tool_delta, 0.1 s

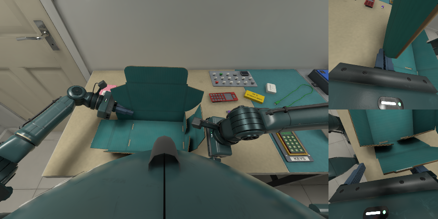R 135 465 207, -24 95 18, 4 -18 98, 109. L -145 475 359, 89 45 -3, 0 -5 -100, 2. Base. Head 0 52. Camera 536, 0 79 62, 100 0 0

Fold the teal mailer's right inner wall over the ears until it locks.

R528500498486479495500 L493500505501497499498 B500500500 E500500
